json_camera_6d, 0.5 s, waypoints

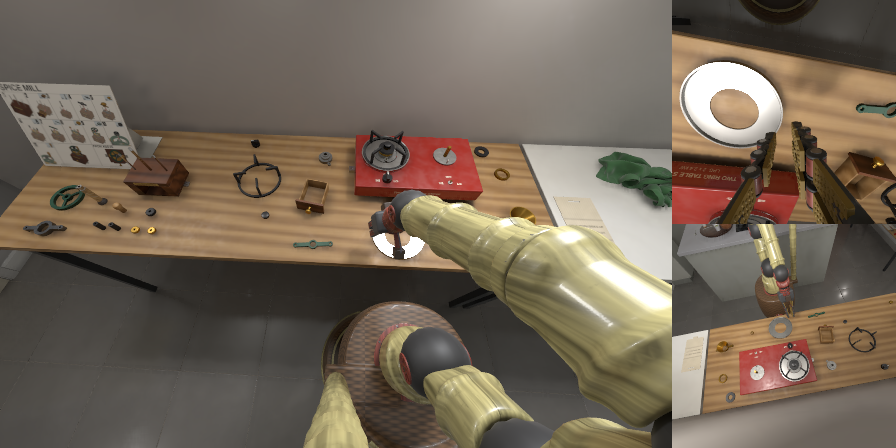R 130 15 743, -6 15 99, -99 14 -8, 21. Base. Camera 771, 0 -48 -88
{"arm": {"position": [0.130, 0.015, 0.743], "rotation": [0.153, 0.979, -0.135, -0.986, 0.144, -0.079], "gripper": 0.021}, "base": [0.000, 0.000, 0.000]}

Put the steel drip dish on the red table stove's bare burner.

{"arm": {"position": [0.131, 0.029, 0.774], "rotation": [0.153, 0.979, -0.135, -0.986, 0.144, -0.079], "gripper": 0.021}, "base": [0.000, 0.000, 0.000]}
